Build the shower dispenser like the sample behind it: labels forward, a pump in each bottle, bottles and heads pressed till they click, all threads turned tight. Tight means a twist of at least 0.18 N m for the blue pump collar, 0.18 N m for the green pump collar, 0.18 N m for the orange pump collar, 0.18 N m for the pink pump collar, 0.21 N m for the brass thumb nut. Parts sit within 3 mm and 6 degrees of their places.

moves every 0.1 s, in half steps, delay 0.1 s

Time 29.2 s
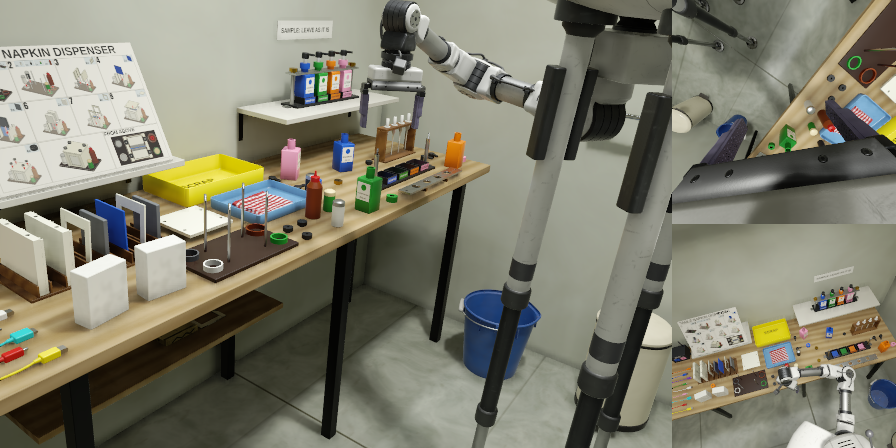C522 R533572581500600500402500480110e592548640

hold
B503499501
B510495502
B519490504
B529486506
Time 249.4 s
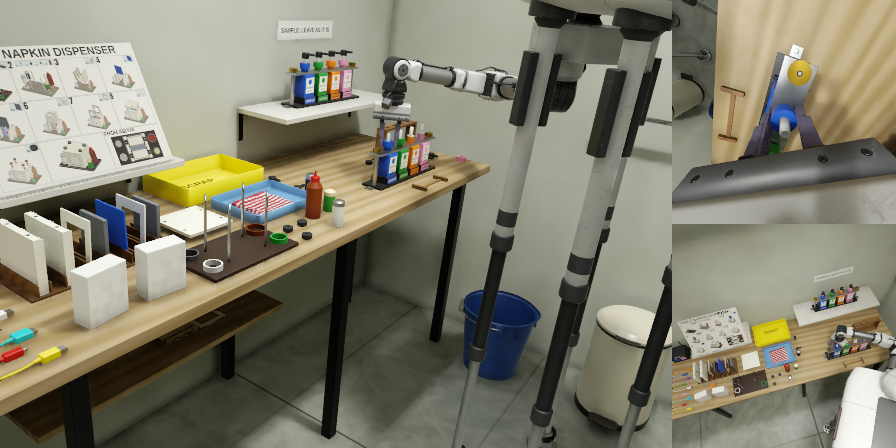C522 R548613703500600500402500520033e632565737

R498498500498578500500
R498498500500546500500
R498498500500518500500
hold
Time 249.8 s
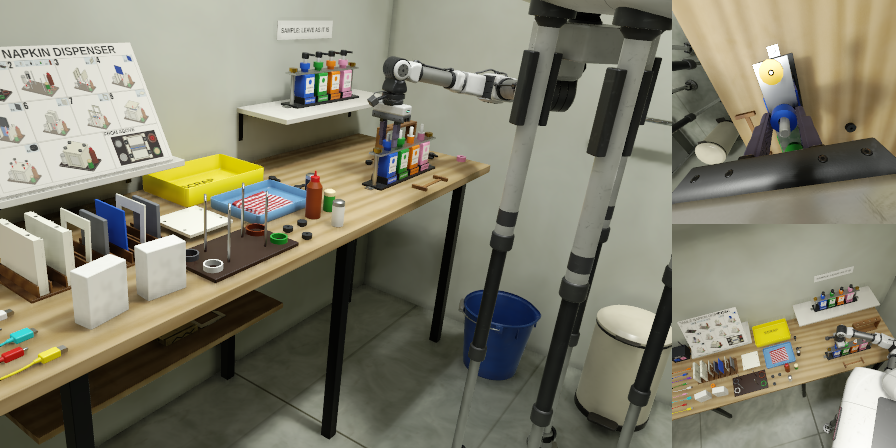C522 R548613703500600500422500562033e632567736

hold
R498498500500500500510
hold
hold
hold
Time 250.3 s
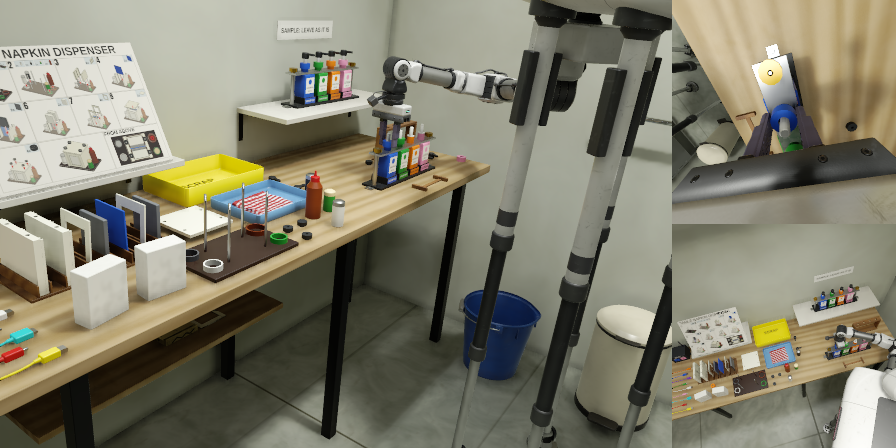C522 R548613703500600500422500562043e631567736

R500500500500484500500e502490502
R500500500500458500500
R500500500500426500500
R500500500500400500500e502488502
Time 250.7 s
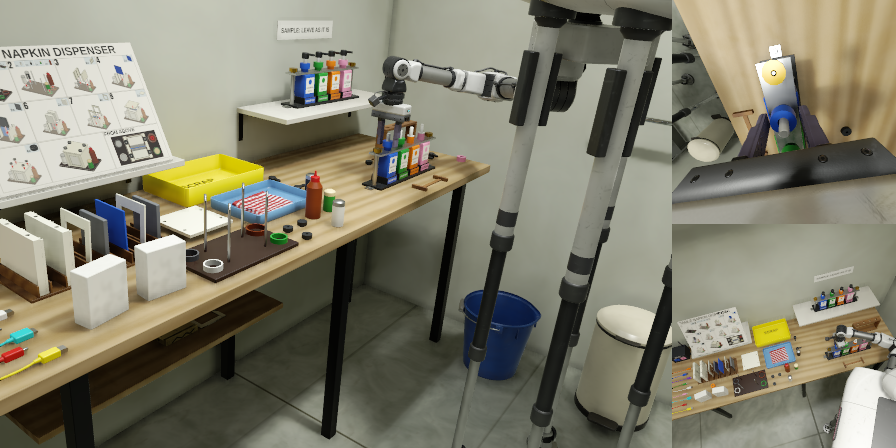C522 R548613703500600500414500551043e631566736

R500500500500386500500
R502500500500382500500
R500500500500382500500e498492500
R500500500500382500500
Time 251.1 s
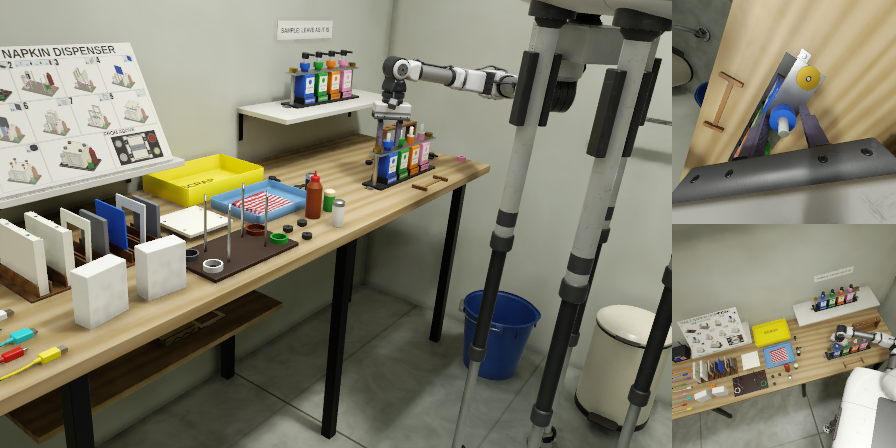C522 R548613703500600500406500466043e632564737

R500500500500382500500e502486502
R500500500500382500500
R500500500500380500500e502486502
R500500500500380500500
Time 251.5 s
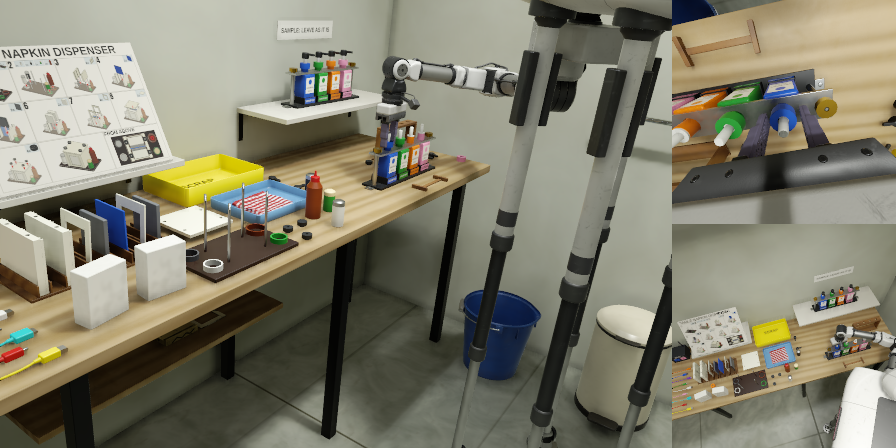C522 R548613703500600500454500411043e632562737

R500500500500382502500
R500500500500382502500e500492500
R500500500500380500500
R500500500502380500500
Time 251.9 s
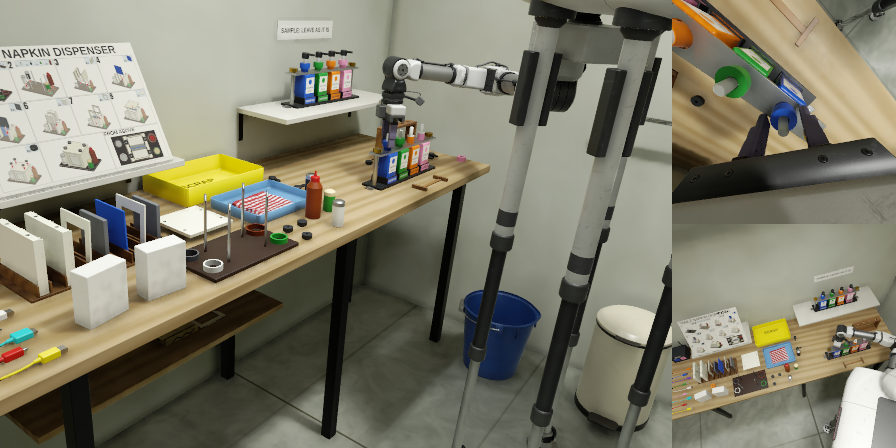C522 R548613703500600500548500412043e632560737

R500500500500382500500e498494500
R500500500500382500500
R500500500500392502500e500492500
R500500500500410502500
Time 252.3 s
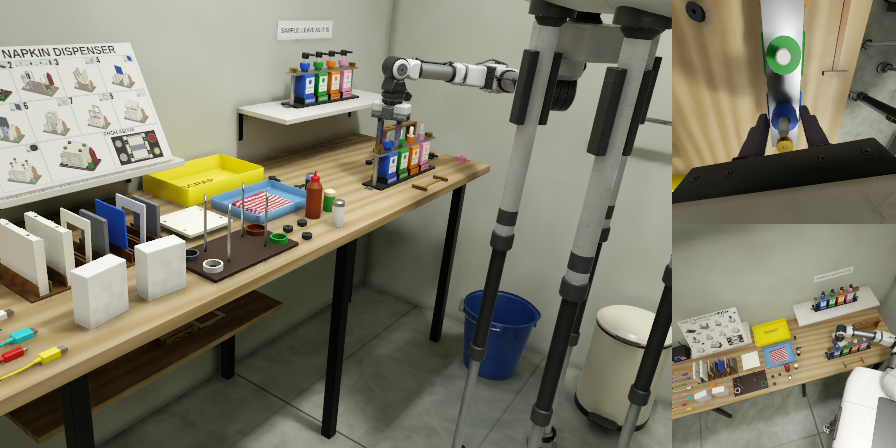C522 R548613703501600500595499469043e632559737

R500498502500438500500
R500500500500470500500
hold
R500500500
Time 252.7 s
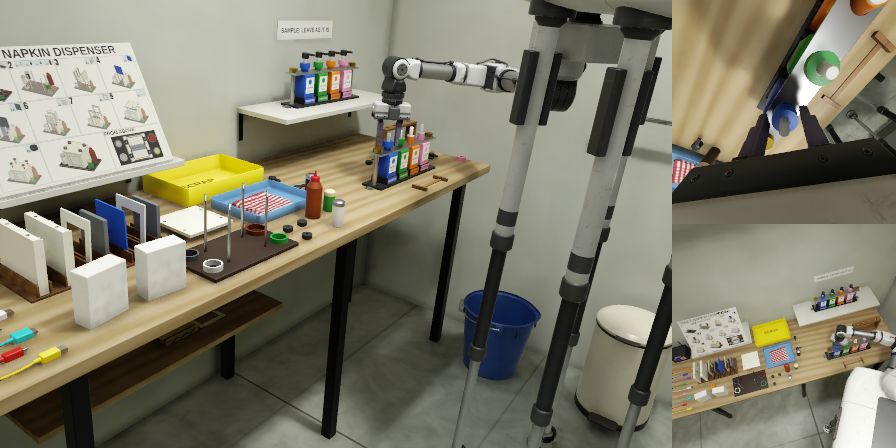C522 R548613703500600500599500516043e632559737

hold
R500500500500500500460
R500500500500500500460
R500500500500500500460
R500500500500502500464
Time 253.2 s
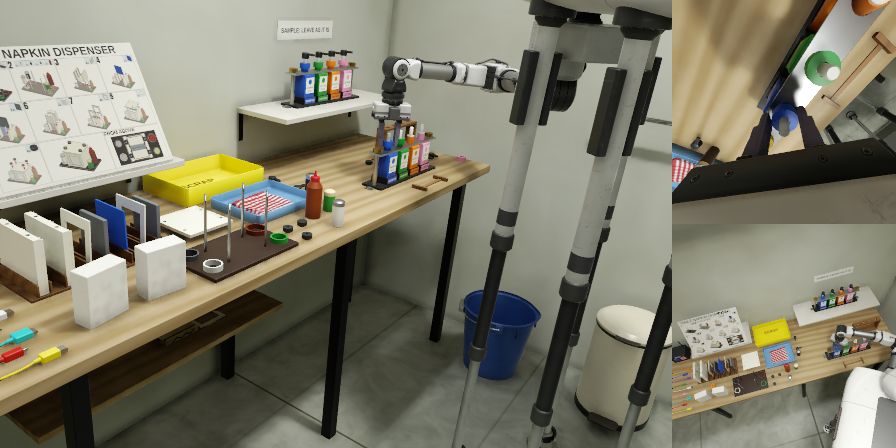C522 R548613703500600500599500516032e632559737

hold
hold
R498500500500514500500
R498500500500542500500e498498500
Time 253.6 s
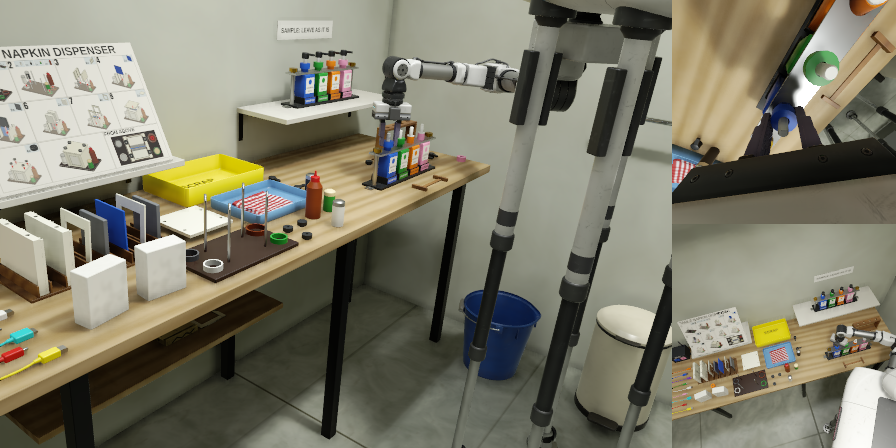C522 R548613703501600500599500514032e632559737

R498500500500574500500
R498500500500600500500e500502500
R498500500500614500500
R498500500500620500500e500502500
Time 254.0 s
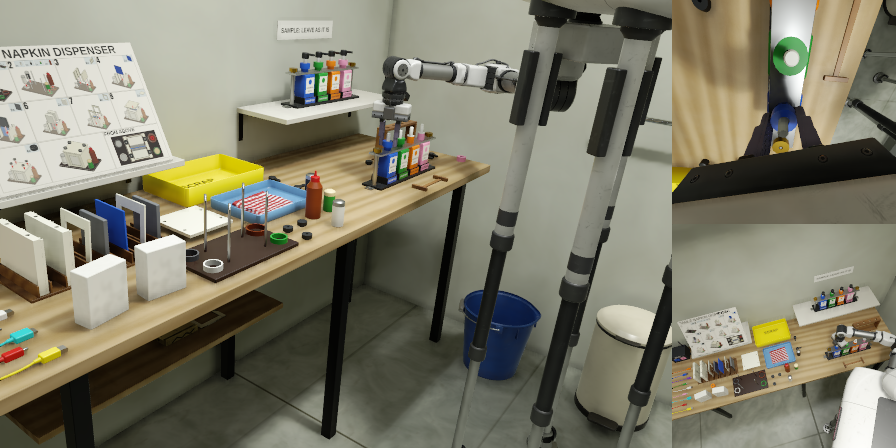C522 R548613703500600500591500459032e632559737

R498500500500622500500
R498500500500622498500
R498500500500620498500e498506500
R498500500500620500500
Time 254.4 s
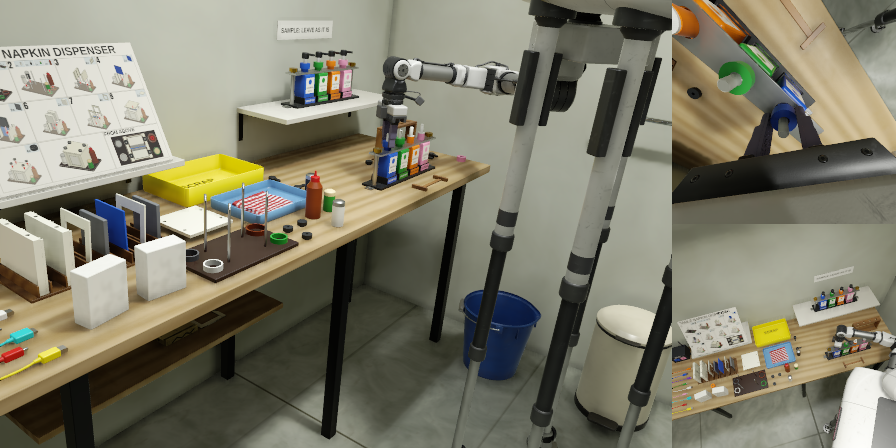C522 R548613703500600500527500404032e632561737

R498500500500620500500e500504500
R498500500500620500500
R498500500500620500500
R498500500498622500500e494508497
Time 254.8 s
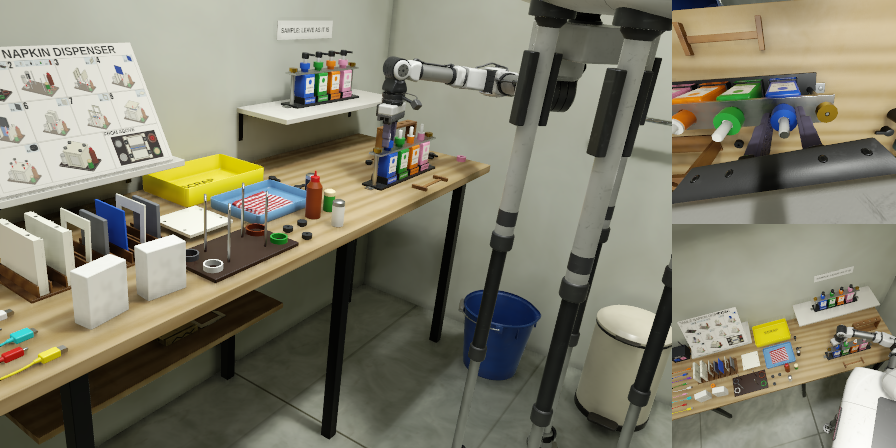C522 R548613703500600500445500416032e632562737

R498500500498622500500
R498500500498620500500
R498500500498620500500e496510497
R498500500498620500500
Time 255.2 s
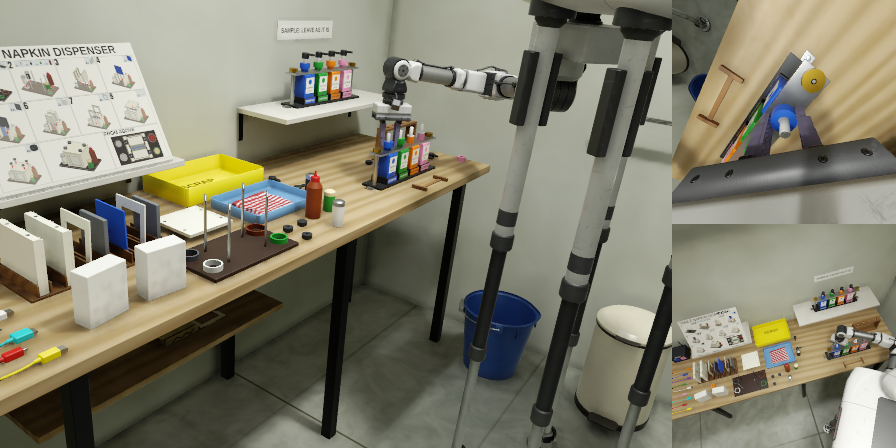C522 R548613703500600500401500488032e632565737

R498500500498610500500
R498500500498596500500e496508497
R498500500500570500500
R498500502500536500500
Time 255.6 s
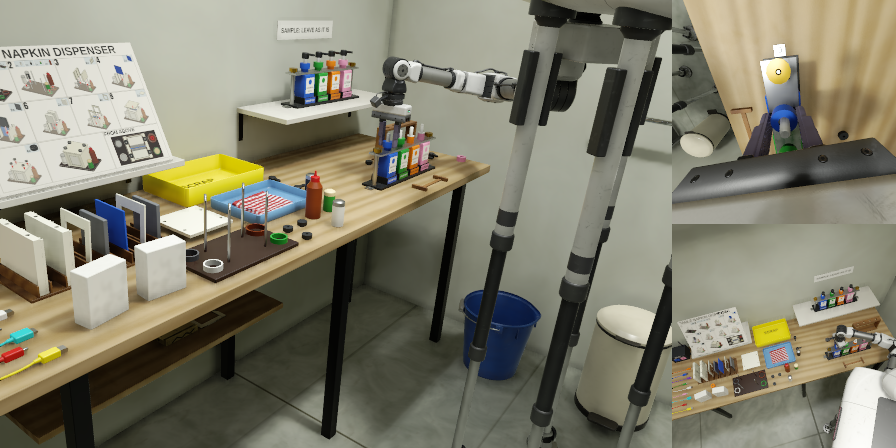C522 R548613703500600500418500558033e632567736

hold
hold
R500500502500504500510
hold
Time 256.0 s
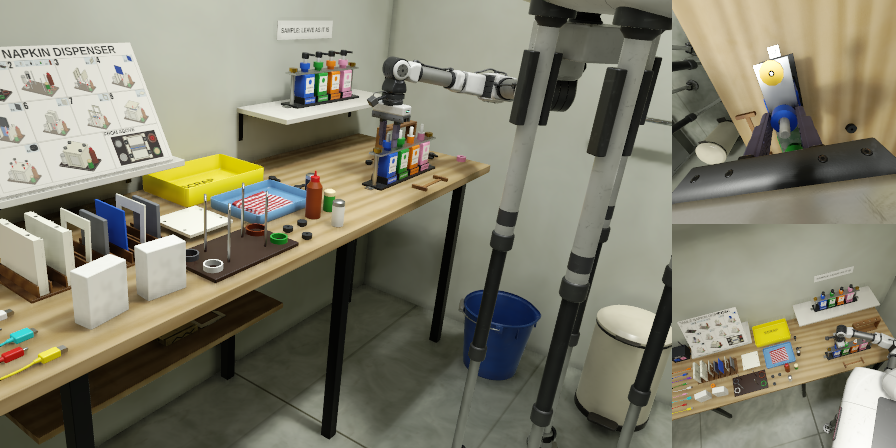C522 R548613703500600500421500561033e631567736

hold
hold
hold
hold
R500480500
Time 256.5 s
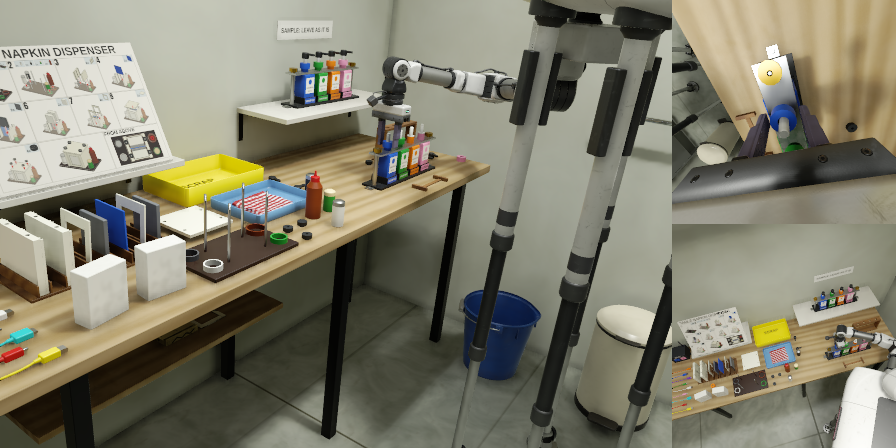C522 R548613703500600500422500562043e632567736

R502458500e497470504
R509432509500492500500e511428510
R521418521500480500500
R541426542500464500500
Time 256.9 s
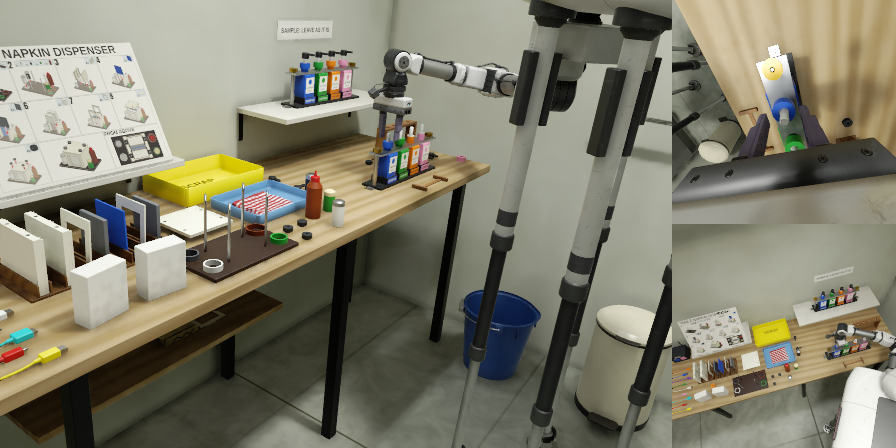C522 R549606704500600500421500561043e632560737

R560452561500450500500
R570482574500440500500
R574502577500436500500
R574510579500436500500
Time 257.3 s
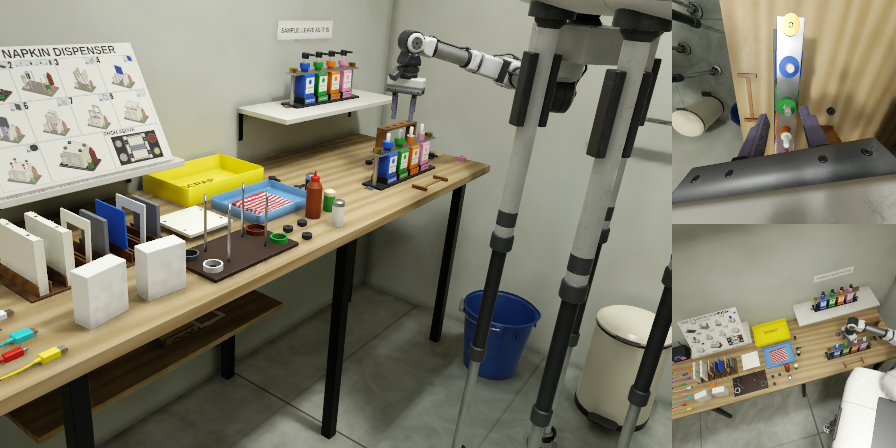C522 R562595718500600500403500526043e650557738

R574510579500436500500e592466491
R574510579502436498500e593442485
R576508579502436498500e588452480
R574510577500434500500e576490478
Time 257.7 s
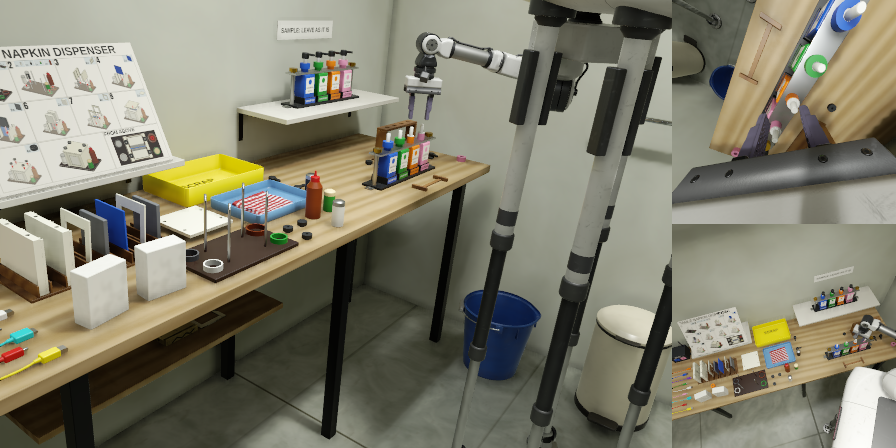C522 R578597734500600500402500480043e669550735

R572508579500434500500e566504479
R572508579500434500500e557514480
R574510579500436500500e553514479
R574512579502436500500e547512480
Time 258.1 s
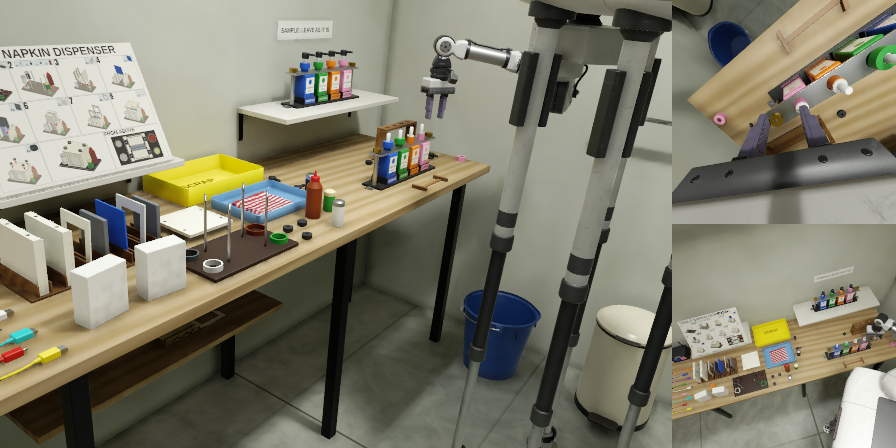C522 R591598749500600500419500442043e679551732

R574512579502434500500e541508481
R574508579502434500500e535504483
R574508579502436500500e527502483
R574510577502436498500e520504489
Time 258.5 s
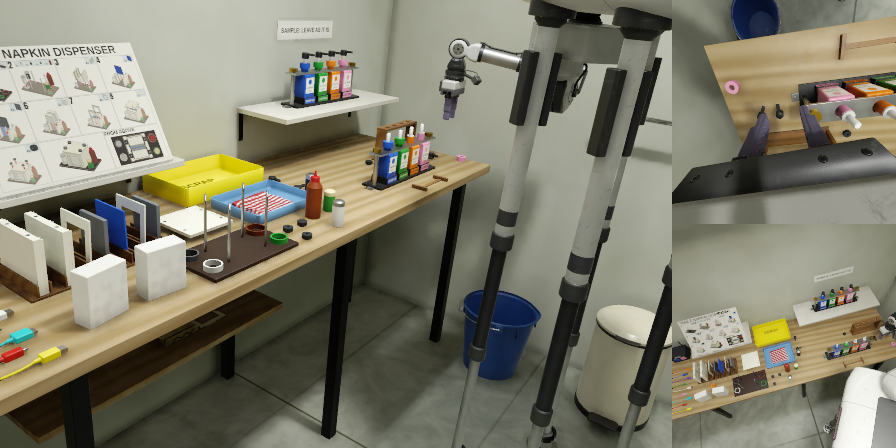C522 R609601768500600500459500409043e690553727

R572516577500436498500e518504490
R567534572500440500500
R558554563502448500500
R540578544502462500500
